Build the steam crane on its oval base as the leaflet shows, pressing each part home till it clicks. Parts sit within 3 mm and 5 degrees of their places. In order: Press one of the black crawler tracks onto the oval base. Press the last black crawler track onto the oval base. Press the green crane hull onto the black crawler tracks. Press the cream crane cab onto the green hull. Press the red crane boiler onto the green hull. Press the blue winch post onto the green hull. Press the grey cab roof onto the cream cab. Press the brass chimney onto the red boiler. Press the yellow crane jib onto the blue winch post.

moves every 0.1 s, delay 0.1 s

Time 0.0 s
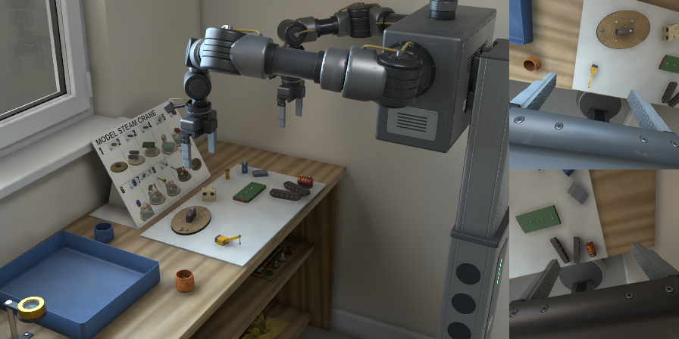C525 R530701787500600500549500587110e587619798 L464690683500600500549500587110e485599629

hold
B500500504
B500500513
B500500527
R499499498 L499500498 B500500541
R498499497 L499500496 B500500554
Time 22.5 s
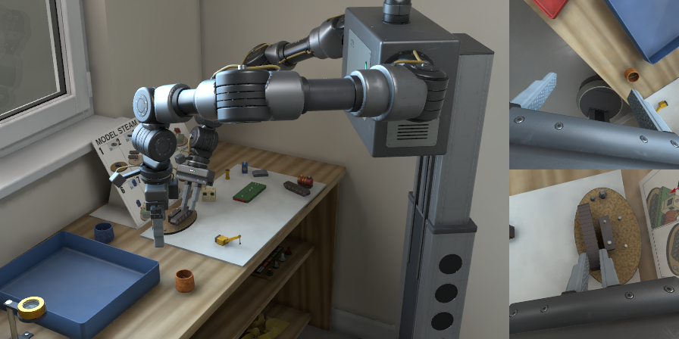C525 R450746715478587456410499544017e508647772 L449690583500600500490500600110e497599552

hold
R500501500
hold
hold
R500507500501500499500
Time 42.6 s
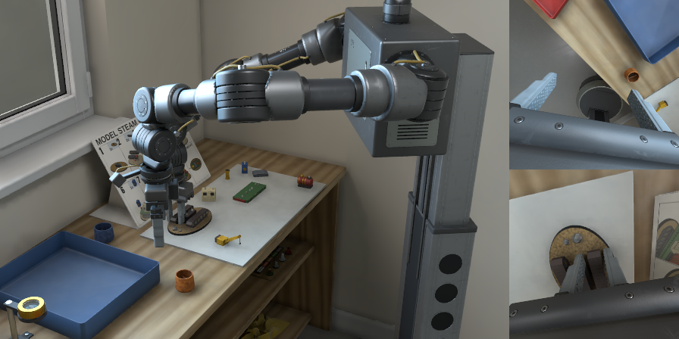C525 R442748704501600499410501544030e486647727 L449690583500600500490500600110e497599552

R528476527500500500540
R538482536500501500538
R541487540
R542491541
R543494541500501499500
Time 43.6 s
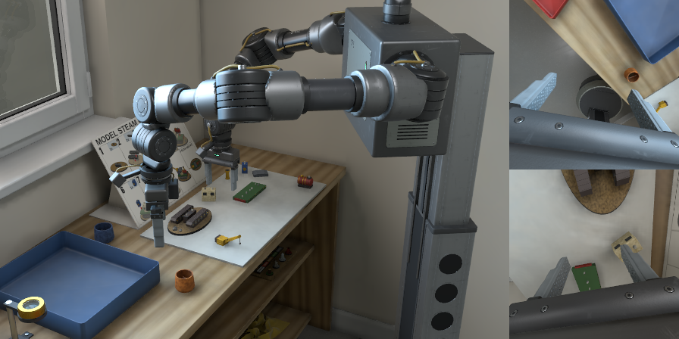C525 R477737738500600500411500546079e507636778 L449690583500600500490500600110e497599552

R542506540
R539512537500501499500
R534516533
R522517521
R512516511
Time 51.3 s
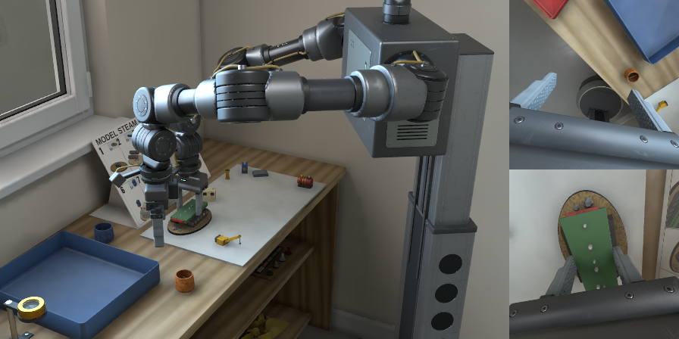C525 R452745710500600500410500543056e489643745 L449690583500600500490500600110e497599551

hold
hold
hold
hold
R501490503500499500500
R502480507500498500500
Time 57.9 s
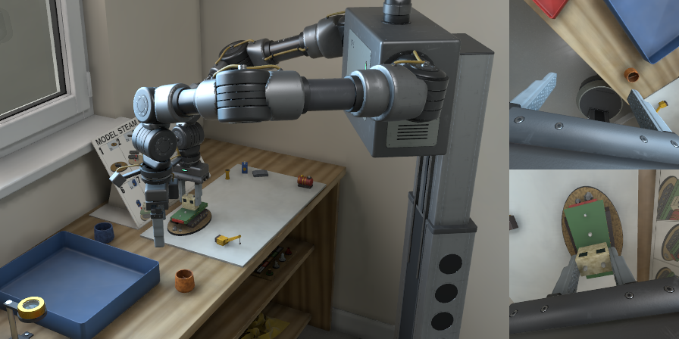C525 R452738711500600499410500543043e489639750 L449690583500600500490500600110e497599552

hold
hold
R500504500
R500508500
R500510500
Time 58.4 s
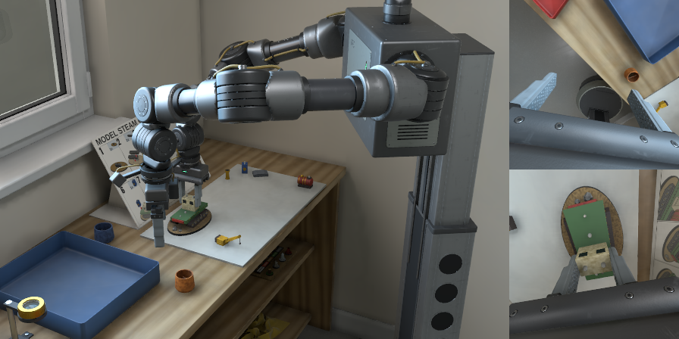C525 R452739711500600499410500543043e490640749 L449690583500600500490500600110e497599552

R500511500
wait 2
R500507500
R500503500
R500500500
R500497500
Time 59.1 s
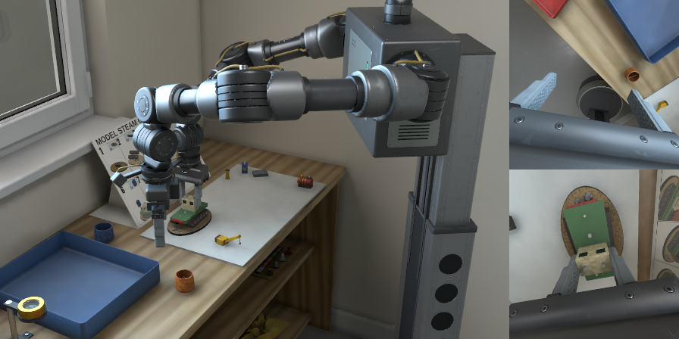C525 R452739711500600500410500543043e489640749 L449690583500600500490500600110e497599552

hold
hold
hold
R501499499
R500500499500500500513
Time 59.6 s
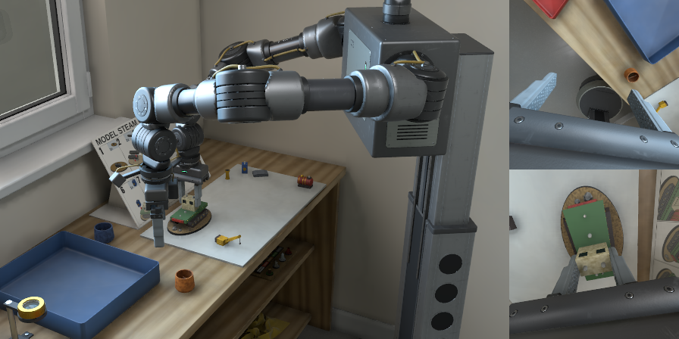C525 R452739711500600499410500543043e490640749 L449690583500600500490500600110e497599551

R500500500
hold
hold
hold
hold
R501488500
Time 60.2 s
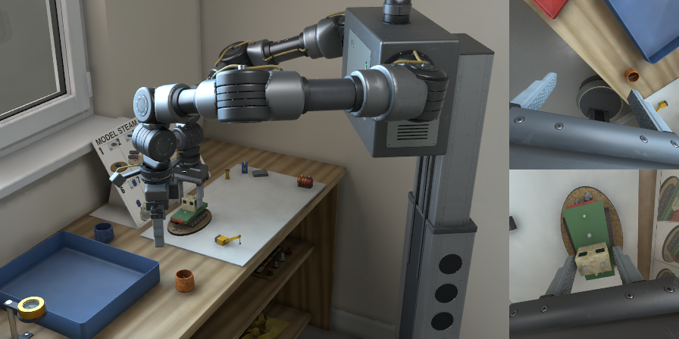C525 R452739711500600499410500543056e490640749 L449690583500600500490500600110e497599552

R503476501500499500500
R512471508500494500500
R525477516500489500494e510481532
R538485526500484500500
R545491530500480500500
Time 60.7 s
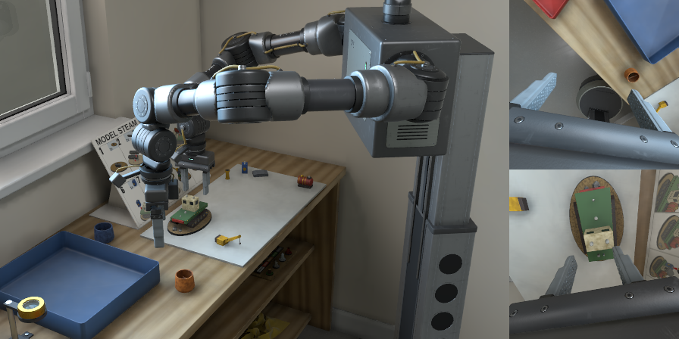C525 R457730714500600500407500537056e491634757 L449690583500600500490500600110e497599552

R549497532500478499500
R550498532500476499500
R550500533500475499500
R549501532500475500500
R549502532500474500500
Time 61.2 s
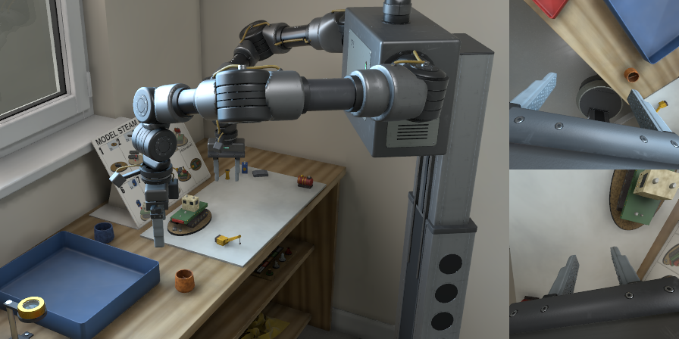C525 R482728731500600500400500496050e504630777 L449690583500600500490500600110e497599552

R549502532500474500500
R550503532500474499500e538492531
R549504532500474500500e540490529
R549505532500474500500
R549506532500474500500
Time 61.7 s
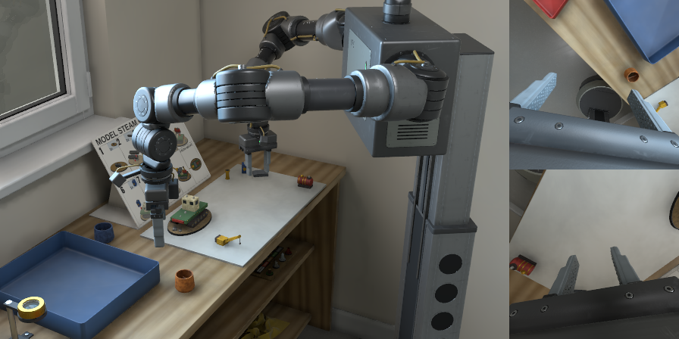C525 R506729746500600500412500453050e523627794 L449690583500600500490500600110e497599552

R549506532500474500500
R549507532500475500500
R549509532500475500500
R548511531500477500500
R544514529500479500500
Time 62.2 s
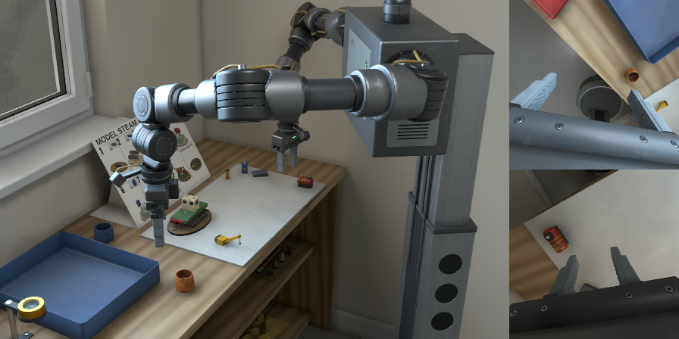C525 R527732760500600500436500424050e546622805 L449690583500600500490500600110e497599552

R539516526500482500500
R526516518500487500500
R514515509500493500500
R504510503500497500500
R501504500
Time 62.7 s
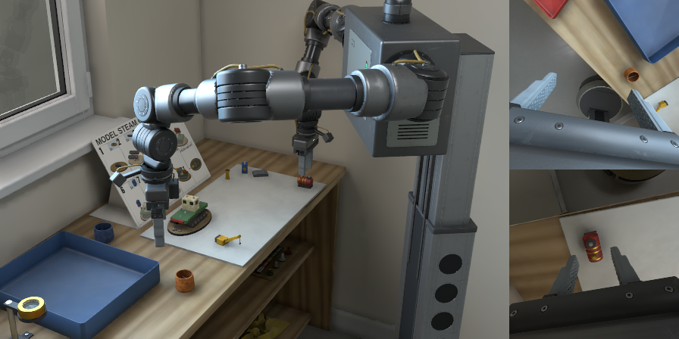C525 R544740771500600500458500409050e556619808 L449689583500600500490500600110e497599551

hold
hold
hold
R500509500
R500519500
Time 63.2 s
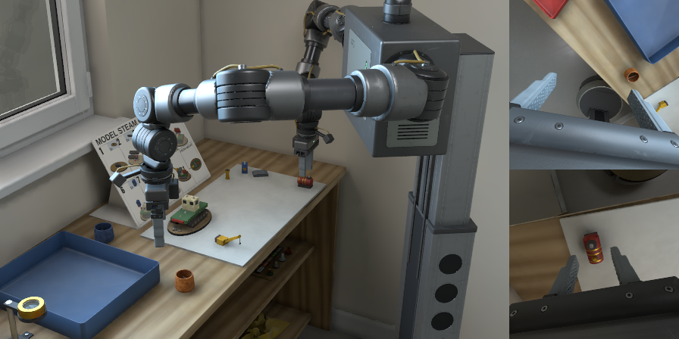C525 R544741771500600500458500409050e555620807 L449690583500600500490500600110e497599552

R501524500
R500522500
R500516500
R500510500
hold
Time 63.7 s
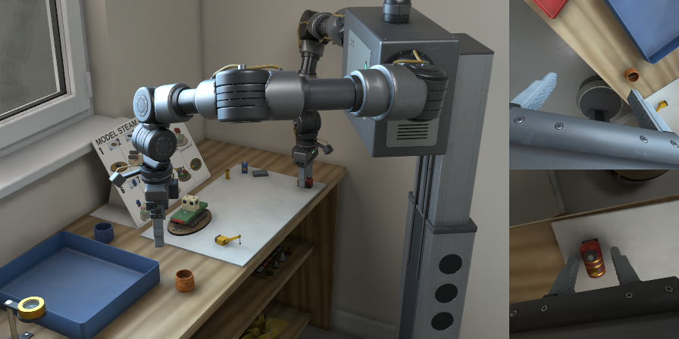C525 R543751771500600500458500409050e551626805 L449690583500600500490500600110e497599552

hold
R500500500
R500500500500500500460
R500500500500500500460
R500500500500500500460
R500500500500500500460
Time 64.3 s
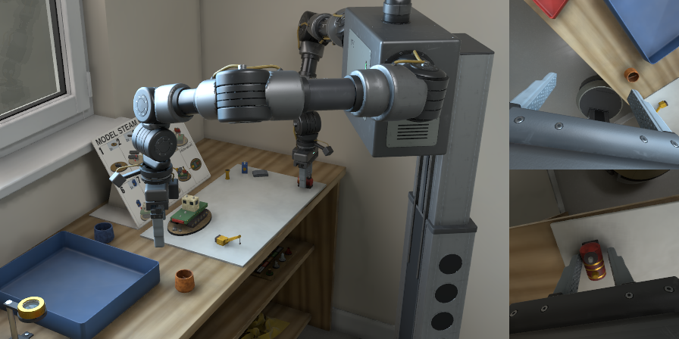C525 R544751771500600500458500409041e550627805 L449690583500600500490500600110e497599552

hold
hold
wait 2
R494488495500504500500
R485477489500508500500
R472472480500513500500
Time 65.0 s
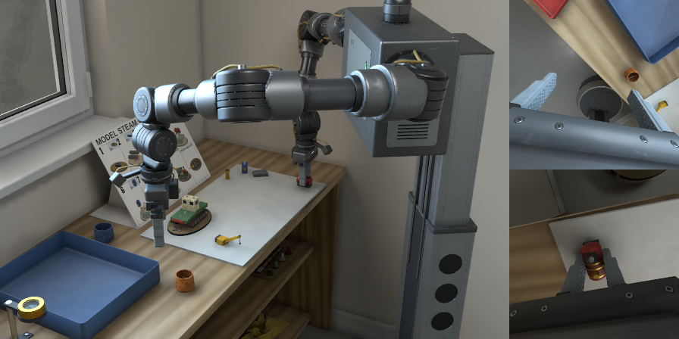C525 R542749770500600500455500410027e550627805 L449690584500600500490500600110e497599552

R462475472500516500500e478499494
R455479467500520500500e466505489
R453482466500521500500
R453485466500522499500
R453485465500523499500
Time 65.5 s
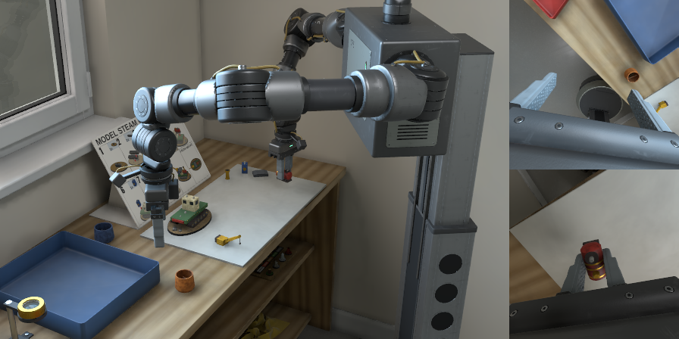C525 R523738756500600500431500428027e540626802 L449690583500600500490500600110e497599552

R453487465501524500500
R452488464501525500500
R452489464500525500500
R452489465500525500500e457501468
R452490465500525500500
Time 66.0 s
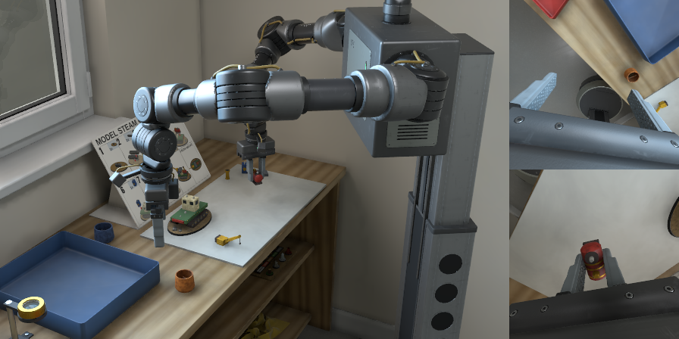C525 R502732741500600500410500457027e519630790 L449690583500600500490500600110e497599552

R452490465500525500500
R452491465500525500500
R451491464500524501500
R452492464501523501500
R452494465501523500500
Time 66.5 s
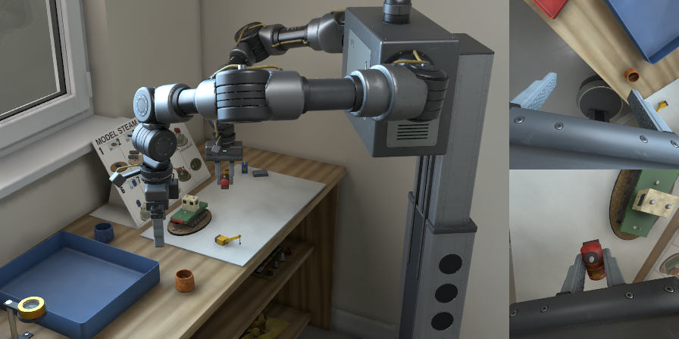C525 R478728724500600500400500498027e501631773 L449690583500600500490500600110e497599552

R451495464500522500500e471499454
R452496465500521500500
R455499467500518501500
R461503471500516501500
R473507480500511501500
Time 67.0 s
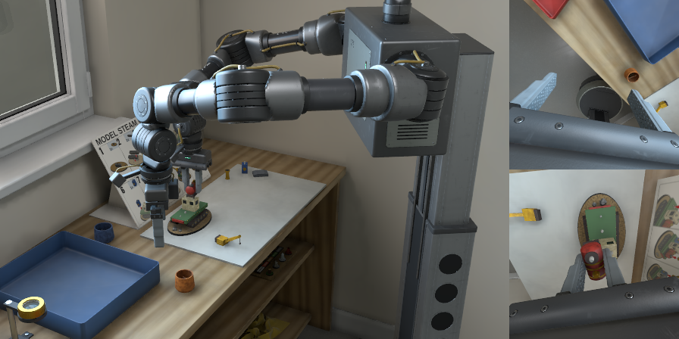C525 R453726705501600500407501536027e487631751 L449690583500600500490500600110e497599552

R486510490500506501500
R496508498
R499504500
hold
hold
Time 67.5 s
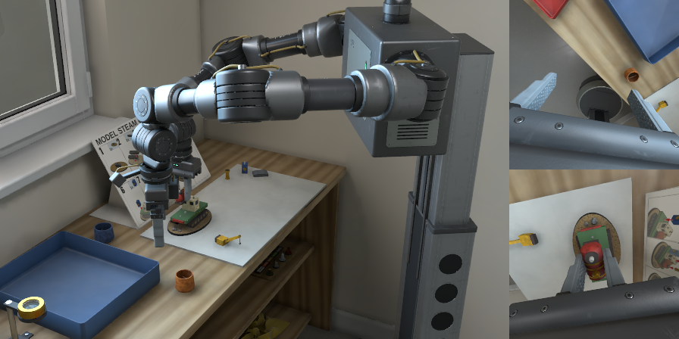C525 R448729701500600500410500543027e485634741 L449690583500600500490500600110e497599552

hold
R501508500
R501516501500501500500
R501522501
R499522500
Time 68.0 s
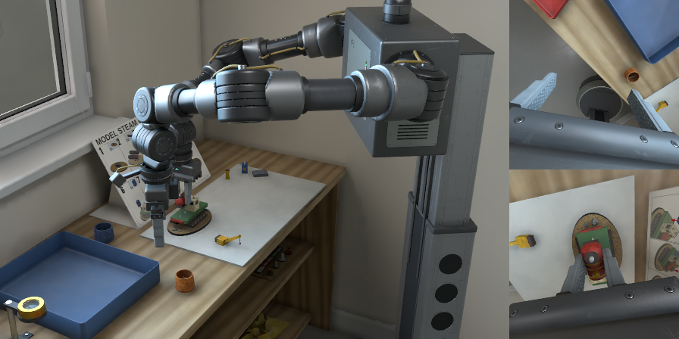C525 R448733701500600500410500544027e485636741 L449690583500600500490500600110e497599552

R500518500
R500511500
R501507500
R500505500
R500503500
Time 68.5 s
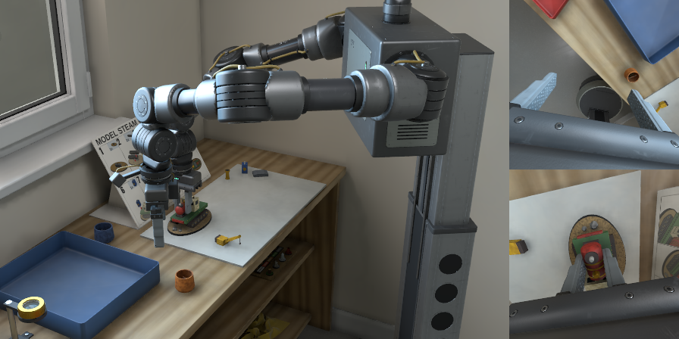C525 R448740701500600500410500544027e486640738 L449690583500600500490500600110e497599552

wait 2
R500505500
R501508501
R501510501
R501512501
hold
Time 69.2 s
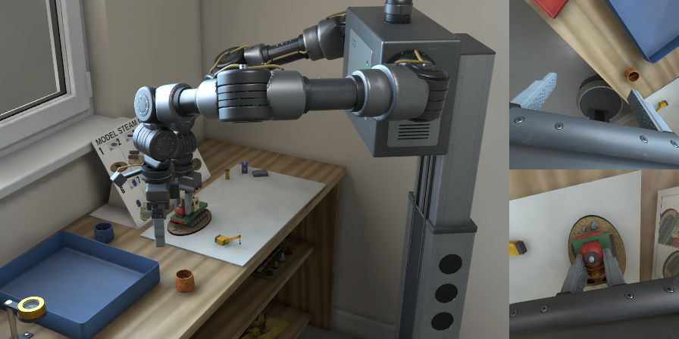C525 R448741701499600500410499544027e486641738 L450689583500600500490500600110e497599552

hold
R501507501
R501504501
R500500500
R500498500
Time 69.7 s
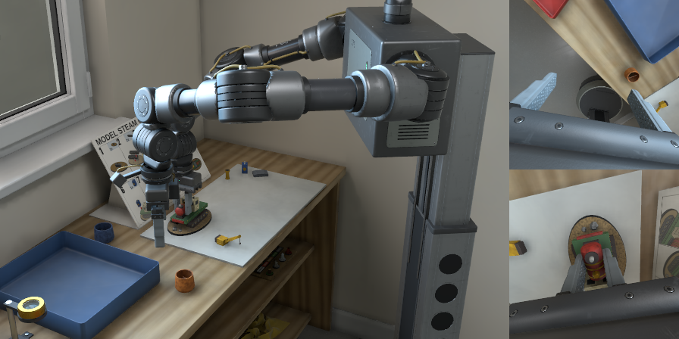C525 R448741701500600500410500544027e486641737 L449690583500600500490500600110e497599552

hold
R500497500
hold
hold
hold
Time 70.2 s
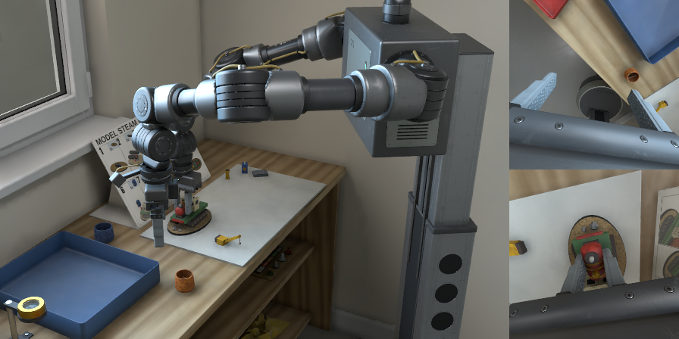C525 R448740701500600500410500544027e486641738 L449690583500600500490500600110e497599552

R500499500
R501501500500500499513
hold
hold
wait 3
R500488500
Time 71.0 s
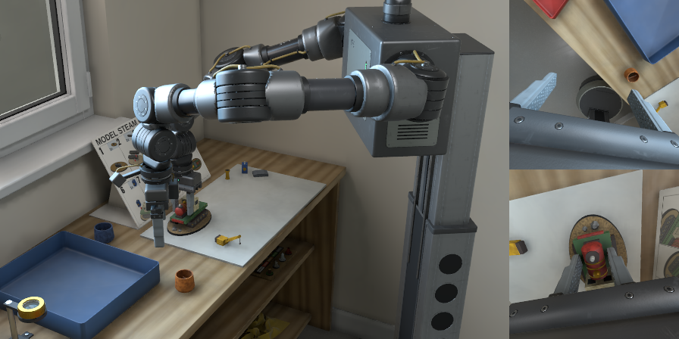C525 R448741701500600499410501544040e486641738 L449690583500600500490500600110e497599552

R501475501500499501500e496484510
R504467509500494501500e498475522
R510471521500489500506e502476530
R516479536500482499500e509481540
R521488547500476499500
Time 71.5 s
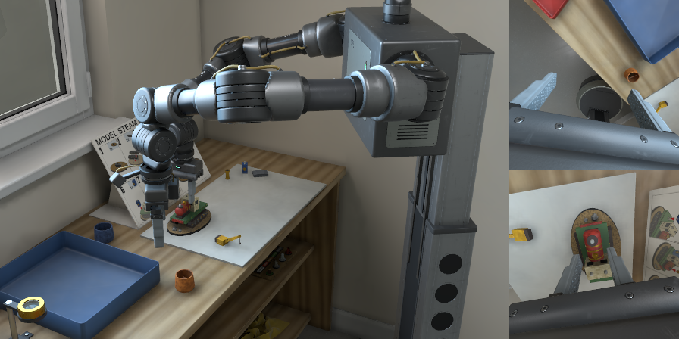C525 R449730705499600500407500537040e486634745 L449690583500600500490500600110e497599552

R524495553500472500500
R524498554500470500500
R525500554500468500500
R525502552500467500500
R525503553500467500500
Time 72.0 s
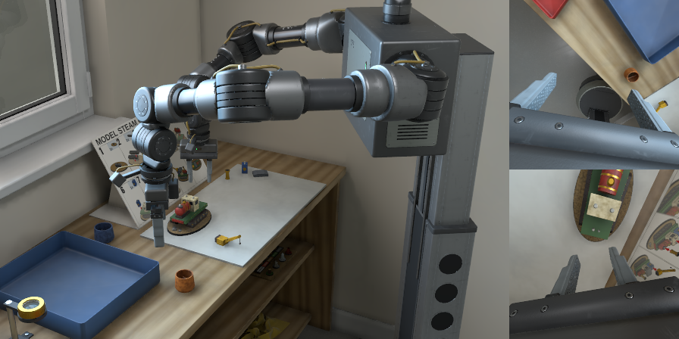C525 R459727727500600500400500497046e496628768 L449690584500600500490500600110e497599552

R525504554500466500500
R524505554500466500500
R524506554500465500500e530490530
R524506553500466500500e529489527
R524506552500466500500
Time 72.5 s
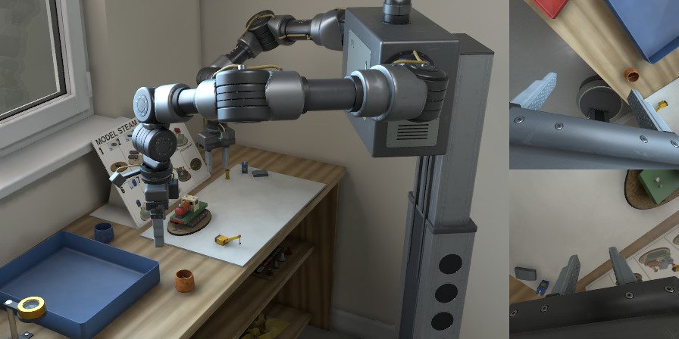C525 R472730755500600500421500439046e511623786 L449690583500600500490500600110e497599551

R525508552500467500500
R524509553500468500500
R525511554500469500500
R524511552500470500500
R523513549501473500500
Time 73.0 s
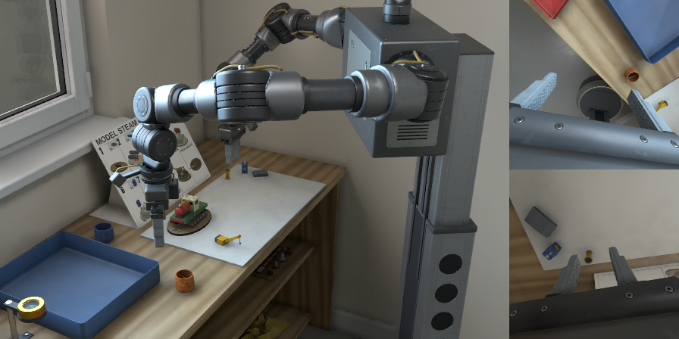C525 R484734781500600499464500407046e525621796 L449690583500600500490500600110e497599551

R519514543501477501500
R514515531500484501500
R508513517500490500500
R503508506
hold
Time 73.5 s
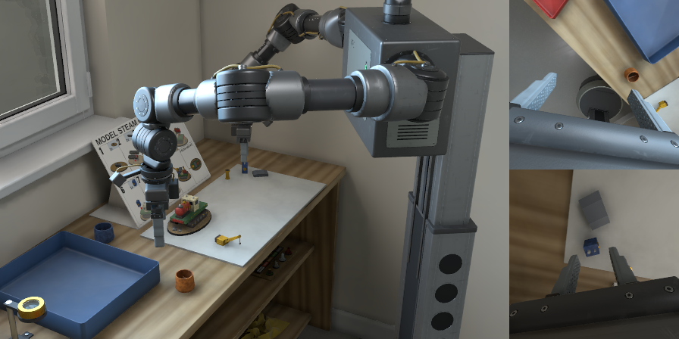C525 R492740799500600500497500400046e531622799 L449690583500600500490500600110e497599551

hold
hold
R500500500
R500505500
R500513500
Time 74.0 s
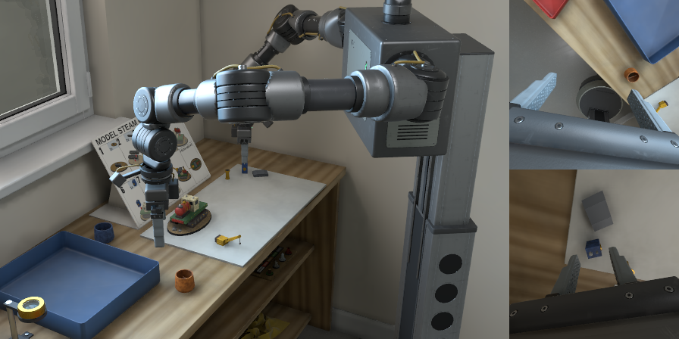C525 R492741799500600500498500400046e531623799 L449690583500600500490500600110e497599551

R500518500500499500500
R500520500
R500517500
R500511500
R500505500
